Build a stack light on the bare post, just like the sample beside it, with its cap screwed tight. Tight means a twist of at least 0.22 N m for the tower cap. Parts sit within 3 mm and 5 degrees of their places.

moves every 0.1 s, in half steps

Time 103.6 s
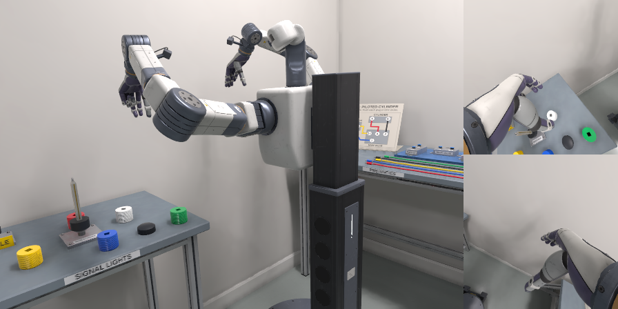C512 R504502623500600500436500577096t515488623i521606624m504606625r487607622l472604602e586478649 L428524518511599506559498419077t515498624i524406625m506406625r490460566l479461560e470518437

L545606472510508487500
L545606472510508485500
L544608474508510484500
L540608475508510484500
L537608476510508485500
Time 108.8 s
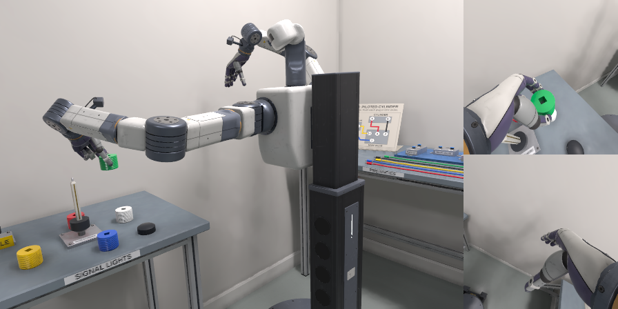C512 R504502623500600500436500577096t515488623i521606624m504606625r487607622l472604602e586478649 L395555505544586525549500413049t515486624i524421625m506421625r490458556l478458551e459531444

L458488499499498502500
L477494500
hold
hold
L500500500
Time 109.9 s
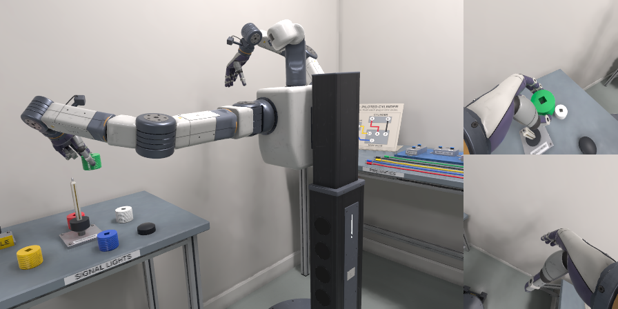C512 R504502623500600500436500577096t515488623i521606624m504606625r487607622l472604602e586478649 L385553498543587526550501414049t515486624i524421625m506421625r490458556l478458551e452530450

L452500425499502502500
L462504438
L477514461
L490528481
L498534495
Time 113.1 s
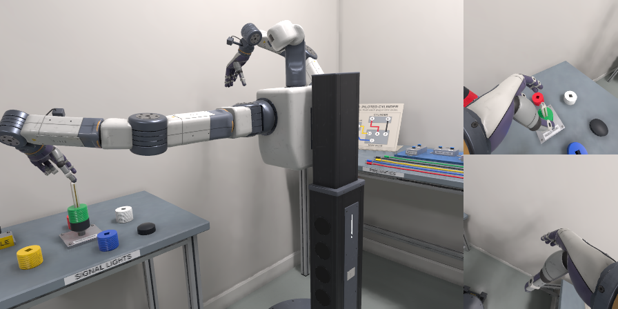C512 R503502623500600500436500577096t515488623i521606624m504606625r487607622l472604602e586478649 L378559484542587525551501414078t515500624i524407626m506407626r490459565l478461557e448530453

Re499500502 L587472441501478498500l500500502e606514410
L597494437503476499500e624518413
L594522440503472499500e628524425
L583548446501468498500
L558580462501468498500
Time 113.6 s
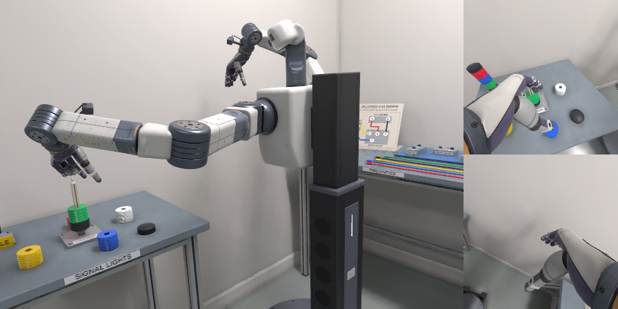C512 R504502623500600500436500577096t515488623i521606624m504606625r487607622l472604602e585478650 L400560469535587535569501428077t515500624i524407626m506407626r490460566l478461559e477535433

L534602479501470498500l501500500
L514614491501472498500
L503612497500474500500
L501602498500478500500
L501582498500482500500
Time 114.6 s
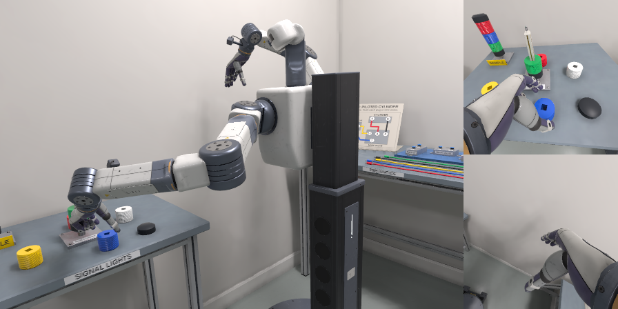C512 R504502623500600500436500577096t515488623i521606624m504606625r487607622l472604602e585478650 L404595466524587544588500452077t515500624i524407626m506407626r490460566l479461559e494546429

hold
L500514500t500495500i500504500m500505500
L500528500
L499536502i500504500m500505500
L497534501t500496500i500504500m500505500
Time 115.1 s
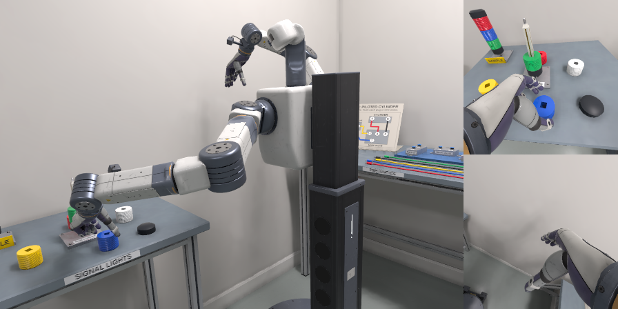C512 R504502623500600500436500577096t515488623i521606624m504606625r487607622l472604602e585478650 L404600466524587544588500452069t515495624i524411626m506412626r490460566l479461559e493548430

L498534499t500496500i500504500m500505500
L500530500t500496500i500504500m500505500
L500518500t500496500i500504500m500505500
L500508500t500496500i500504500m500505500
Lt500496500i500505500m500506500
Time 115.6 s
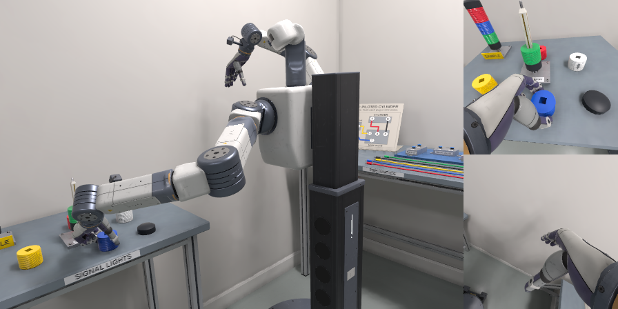C512 R504502623500600500436500577096t515488623i521606624m504606625r487607622l472604602e585478650 L404606466524587544588500452056t515490624i524418626m506420626r490460566l479461559e493550430

Lt500496500i500505500m500506500
Lt500501500i500505500m500501500
Li500505500m500500499
Lt500495500i500502500m500504499
Lt500485499i499505499m500508498r500500498l500500498
Lt501477497i499508498m500511497r500500497
L500486500t501476496i499510498m500511497r500500497l501500497
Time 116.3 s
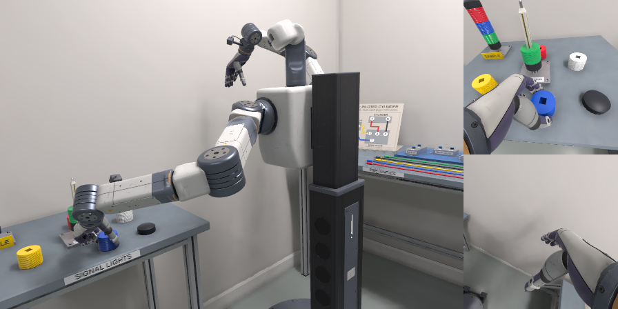C512 R504502623500600500436500577096t515488623i521606624m504606625r487607622l472604602e585478650 L404606467524587544588500452050t515488625i524423625m506423625r490460564l479460558e493550430

L500460500t501476496i499511498m500512497r500500497
L497430501500498500500r500500497l501499498
L497408503500496500500r500500497l500500498
L496394505500494500500r500500497l500500498
L494388504502492501500
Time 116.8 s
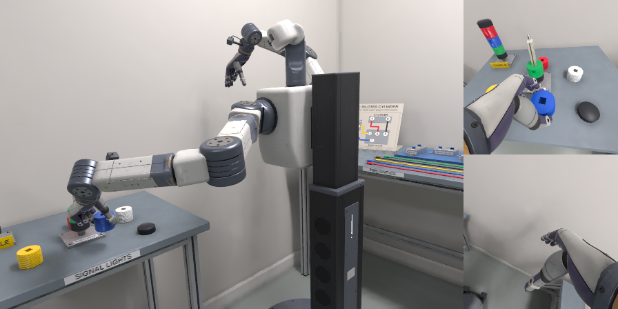C512 R504502623500600500436500577096t515488623i521606624m504606625r487607622l472604602e585478650 L403588467523587544589500455049t515488624i524424625m506423625r490460560l479460554e494543429

L489386506503492499500t502477496r500499497l500499498
L483388511501492498500
L471396521500492500500
L454406531500490500500r500499499l500499499
L434426543500490500500
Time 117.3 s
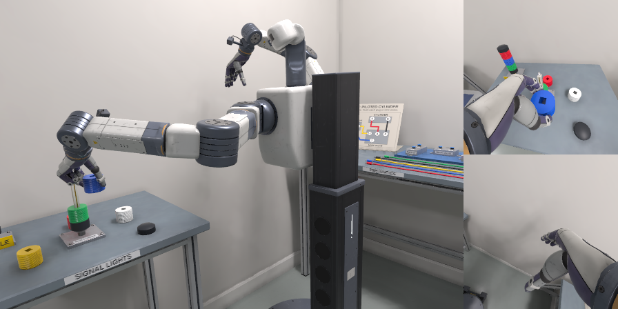C512 R504502623500600500436500577096t515488623i521606624m504606625r487607622l472604602e585478650 L397561471519587546592500462049t515488624i524423625m506423625r490459557l478459552e490532429

L420450552500490500500
L414472555502492501500r499499499
L423488549502492501500
L442496538
L463500524500496500500
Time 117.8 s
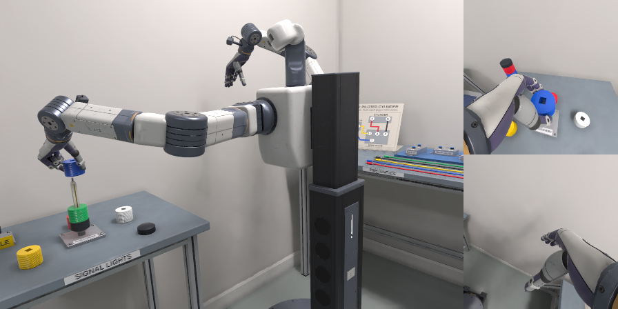C512 R503502623500600500436500577096t515488623i521606624m504606625r487607622l472604602e585478650 L379554483516586548595500468049t515488624i524423625m506423625r490458556l478458551e472528435

L480500512
hold
hold
L500500500
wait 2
L502510501497498503500
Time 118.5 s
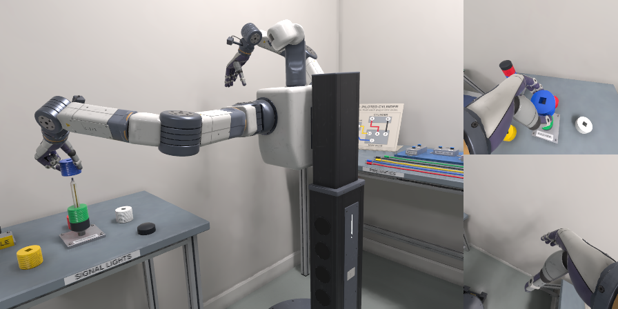C512 R504502623500600500436500577096t515488623i521606624m504606625r487607622l472604602e585478650 L376554485516587548595500469049t515488624i524423625m506423625r490458556l478458551e470528436

L504520501493496506500
L503530499
L501532498
L500536500
L500542500
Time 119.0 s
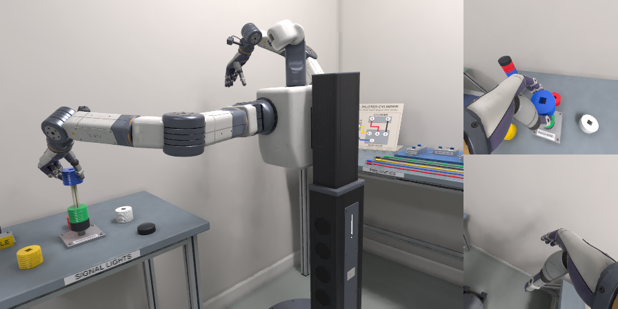C512 R504502623500600500436500577096t515488623i521606624m504606625r487607622l472604602e585478650 L376562485513588546595502470049t515488624i524423625m506423625r490458556l478458551e472528435

L500554500498500499500
L500564500
L500568500
L500562500
L500550500
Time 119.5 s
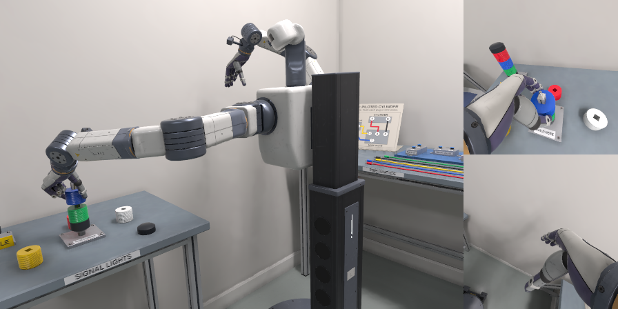C512 R504502623500600500436500577096t515488623i521606624m504606625r487607622l472604602e585478650 L376578485513588545595501470049t516488624i524423625m506423625r490458556l478458551e472531435

L500534500
L503518499
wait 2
L500504500
hold
Lt500489499i499506500m500507499
L500502500t499500500i500500501m500501500
L500500500t500502500i500498500m500498500
Lt500504500i500496500m500496500
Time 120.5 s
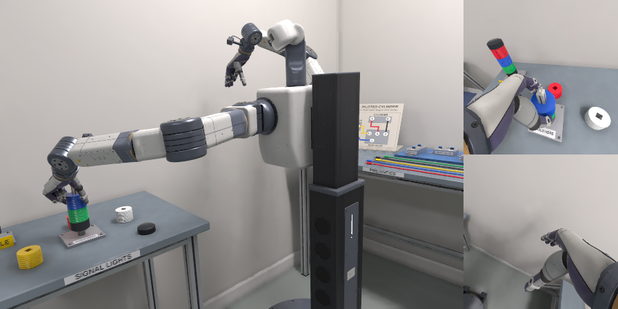C512 R504502623500600500436500577096t515488623i521606624m504606625r487607622l472604602e585478650 L376580485513588545595501470053t516489624i524422626m506422626r490458556l478458551e472531435

L502486501t500509500i500489499m500488500r500501502l500501501
L500462500t499512500i500486500m500485500r501503503l500500503
L500436500t499507500i500490500m500490500r500501506l500501504
L500418500r500501504
L497418507497498501500t500499500r500500503l501503504e495490502
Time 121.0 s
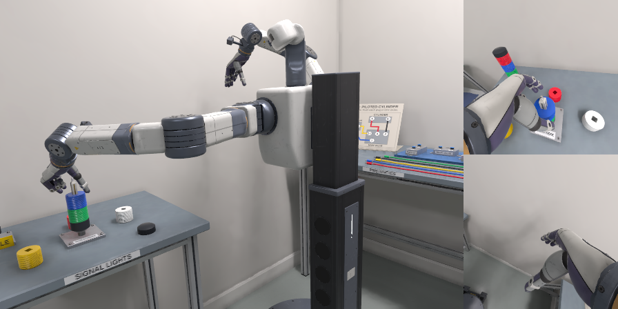C512 R504502623500600500436500577096t515488623i521606624m504606625r487607622l472604602e585478650 L376569485513588545595501470078t515500624i524407626m506407626r490460561l478459555e472529435

L488432519491492501500r500500502l501502503
L480472535485484501500r500500502l501501503
L473520547478478500500r500500502
L468554554477476500500r500500502
L468566556474476501500r500500502
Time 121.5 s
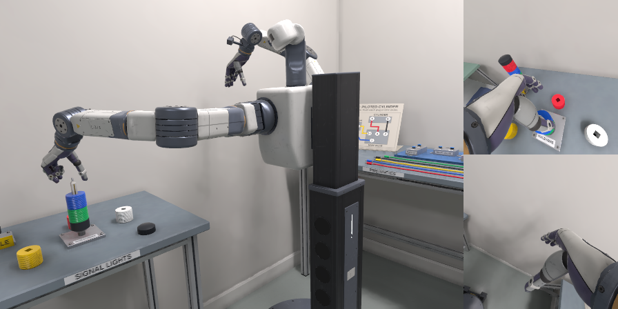C512 R504502623500600500436500577096t515488623i521606624m504606625r487607622l472604602e585478649 L371566493507594533599498484077t515499624i524407626m506407626r490460565l479461559e467524438

L468568554474474501500
L470568550473474503500
L474570546474474501500
L479572539474474501500
L482570530478476502500
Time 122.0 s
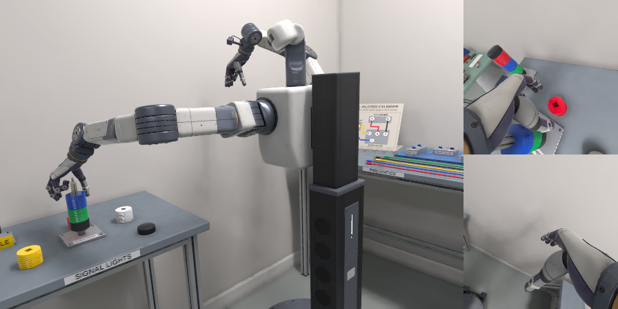C512 R504502623500600500436500577096t515488623i521606624m504606625r487607622l472604602e585478649 L364584504502599512600497507077t515499624i524407626m506407626r490460566l479461559e453524449

L487564523480480503500
L493548512485484501500
L497532507489490500500
L499516504
L499506502497498501500
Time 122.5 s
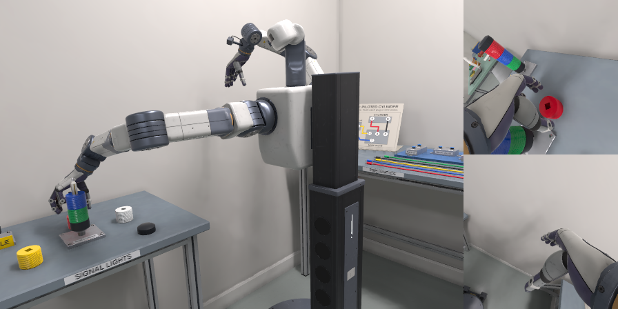C512 R504502623500600500436500577096t515488623i521606624m504606625r487607622l472604602e585478649 L362595508500600500598500519077t515499624i524407626m506407626r490460566l479461559e446528456

hold
hold
hold
L500514500t500495500i500504500m500504500
L501526498
L501536498t500495500m500505500
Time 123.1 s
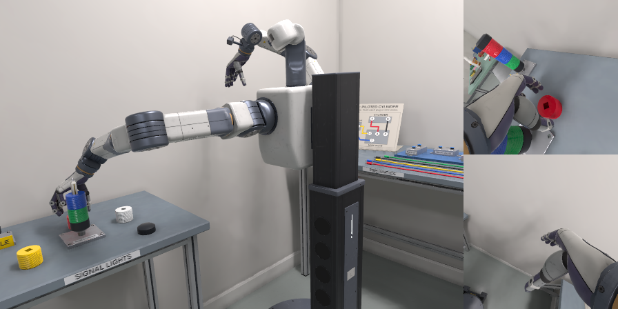C512 R504502623500600500436500577096t515488623i521606624m504606625r487607622l472604602e585478650 L362598507500600500598500519070t515496624i524410626m506410626r490460566l479461559e445529456

L501534498t500495500i500504500m500505500
L500530500t500495500m500505500
L503526499t500496500i500504500m500505500
L502518501t500496500i500504500m500505500
Lt500496500i500504500m500505500
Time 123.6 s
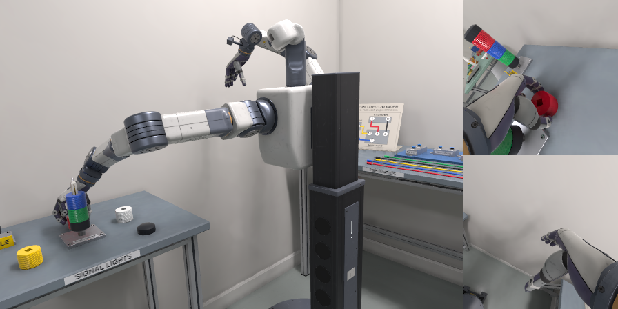C512 R504502623500600500436500577096t515488623i521606624m504606625r487607622l472604602e585478650 L362605507500600500598500519058t515489624i524416626m506418626r490460566l479461559e444530457

Lt500496500i500504500m500506500
Lt500496500i500505500m500506500
Lt500501500i500505500m500501500
Li500505500m500500499
Lt500496500i499502500m500503499
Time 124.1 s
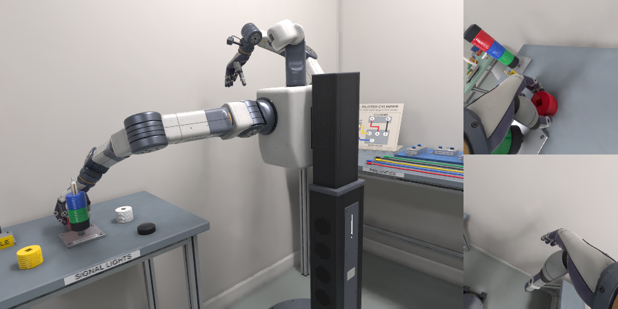C512 R504502623500600500436500577096t515488623i521606624m504606625r487607622l472604602e585478650 L362605507500600500598500519053t515489624i524422626m506421626r490460566l479461559e444530457

Lt500486499i499504499m500508498r500499498l500499499
Lt501478497i499508499m500511498r500500497l501500497
L500486500t501476496i499510498m500511497r500500497l501500497
L498462499500498500500i499511498m500513497r500500497l501500497
L498432499500492500500r500500497
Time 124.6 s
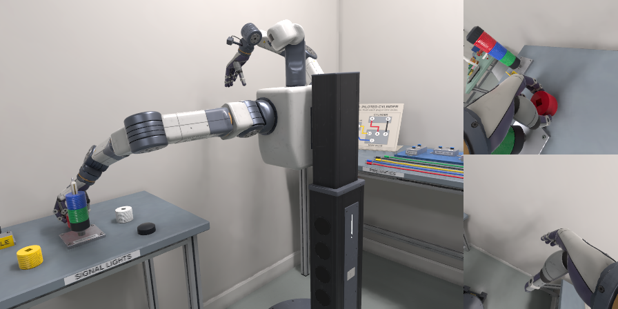C512 R503502623500600500436500577096t515488623i521606624m504606625r487607622l472604602e585478650 L362602507500600500598500520049t515487624i524423625m506423625r490460562l479461556e445529457

L502410501501484498500r500500497l500500498
L502396501501478498500r500500497l500500498
L500388500500472500500
L500388500500470500500t501477496r500499497l500499498
L501390498500470500500
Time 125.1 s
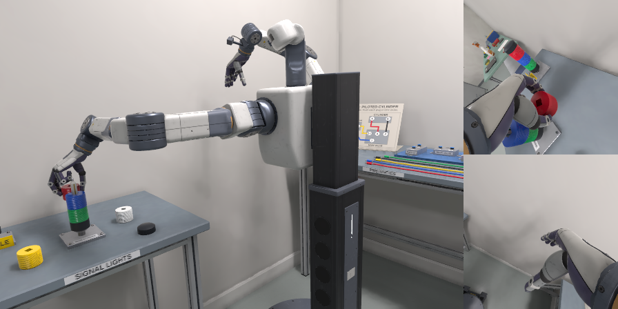C512 R504502623500600500436500577096t515488623i521606624m504606625r487607622l472604602e585478649 L362576507500600500592500538049t515487624i524423625m506423625r490460558l479460553e445528457

L509394488498468499500
L520400471498464499500r499499499l500499499
L534422451500462500500
L546446430500464500500
L552472421499468497500r500498499l500499499e533492459
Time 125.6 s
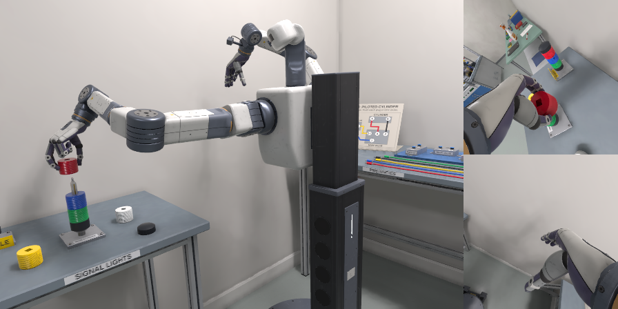C512 R504502623500600500436500577096t515488623i521606624m504606625r487607622l472604602e585478650 L368555498499600500577500564049t515487624i524423625m506423625r490459556l478459551e445527456

L547488428499474497500e539494459
L535498447500482500500e532496467
L524500464500490500500
L514500482500494500500
hold
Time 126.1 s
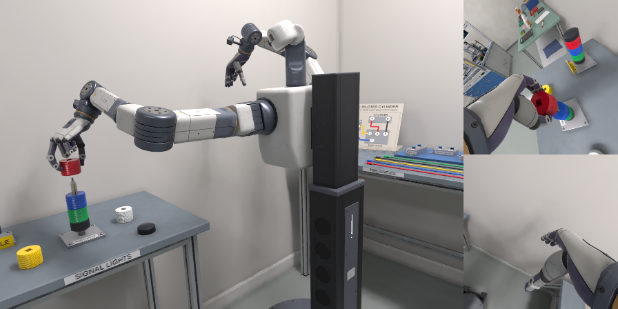C512 R504502623500600500436500577096t515488623i521606624m504606625r487607622l472604602e585478649 L377553485499600500566500575049t515487624i524423625m506423625r490457556l478458550e453526449

hold
L500500500
hold
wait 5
L500514500499500497500
L499530502498502495500
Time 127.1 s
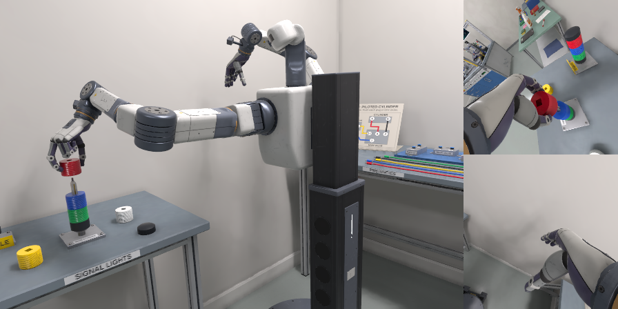C512 R504502623500600500436500577096t515488623i521606624m504606625r487607622l472604602e585478649 L377554485500600500566500575049t515487624i524423625m506423625r490457556l478458550e453526449

L499538502
L499538502
L500544500
L500546500
L503544499
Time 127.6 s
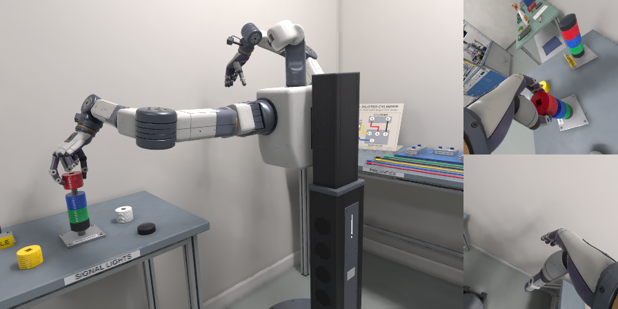C512 R504502623500600500436500577096t515488623i521606624m504606625r487607622l472604602e585478649 L377565485502600499567500574049t515487624i524423625m506423625r490457556l478458550e454525448

L502534501
L500520500
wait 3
Lt501482497i499508499m500510497
L500500500t500494500i500503500m500503500
L500498500t500501500i500499500m500499500
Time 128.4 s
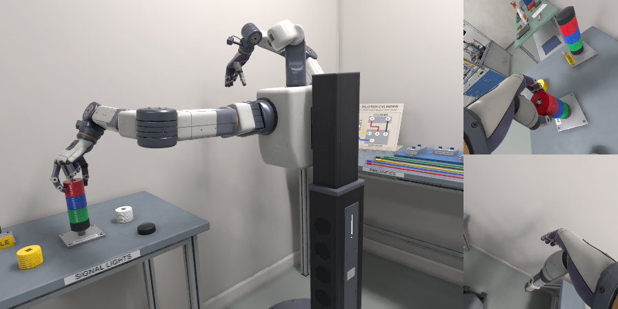C512 R504502623500600500436500577096t515488623i521606624m504606625r487607622l472604602e585478649 L377569485502600499567500574050t515487624i524423625m506423625r490457556l478458550e454525447

L503492499t500503500i500497500m500497500
L509474493t500504500i500495500m500495500
L519454484t500515499i500483499m500482499r500502504l500502504
L541444467500498500500t500511500i500486500m500485500r500501504l500501503
L560450450500496500500m500491500r500502507l501502505
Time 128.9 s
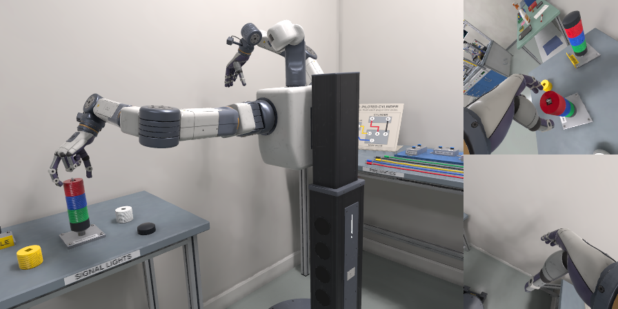C512 R504502623500600500436500577096t515488623i521606624m504606625r487607622l472604602e585478649 L381562482502600499567500575078t515500624i524407625m506407625r490458559l478460553e458524445

L578470449500494500500m500499500r500501504l501501503e569492454
L590498462500492500500r500499503e576494454
L589532492500492500500r500500502l500500502e560498467
L584556522500494500500r500501503
L578570541503494499500l500500502
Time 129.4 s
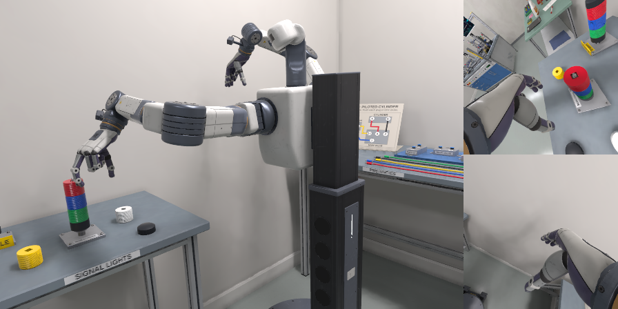C512 R504502623500600500436500577096t515488623i521606624m504606625r487607622l472604602e585478649 L402563476501600499562501578081t515501624i524405625m506406625r490459565l478461557e473522435

L575574544503494499500
L572576541500492500500l501500501
L569578538500492500500l501500501
L564584535500494500500e484502507
L554588532501494498500e474508511
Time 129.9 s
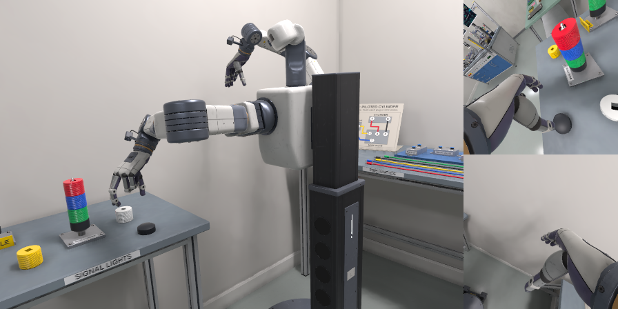C512 R504502623500600500436500577096t515488623i521606624m504606625r487607622l472604602e585478649 L420583486500600499557501582081t515501624i524405625m506406625r490460566l479461559e474522435

L538582523503494499500
L526572516
L516550508500498500500
L510530506500498500500
L506514502
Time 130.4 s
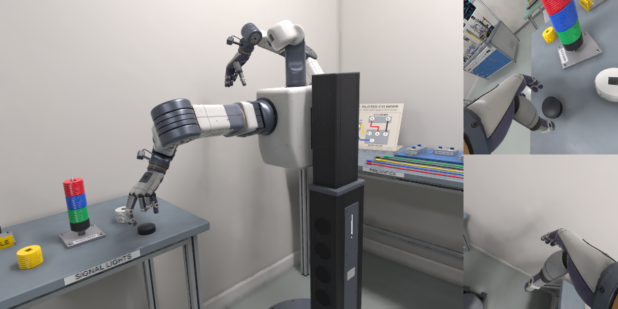C512 R504502623500600500436500577096t515488623i521606624m504606625r487607622l472604602e585478649 L427599490500600500554500584081t515501624i524405625m506406625r490460566l479461559e468522438

hold
hold
L498500499
hold
L500510500t500495500i500505500m500505500
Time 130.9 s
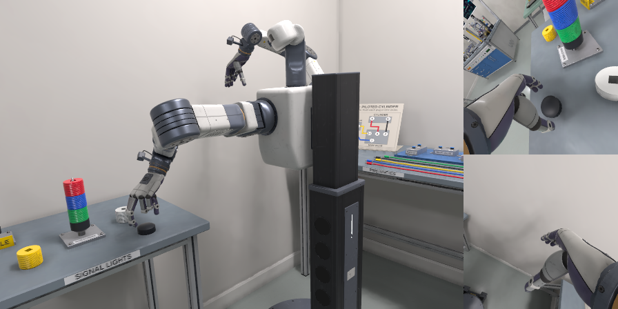C512 R504502623500600500436500577096t515488623i521606624m504606625r487607622l472604602e585478649 L427599490500600500554500584080t515501624i524406625m506406625r490460566l479461559e467523438

L500526500
L500538500t500495500i500505500m500505500
L500542500t500496500i500505500m500505500
L500532500t500495500i500505500m500505500
L500516500i500505500m500505500
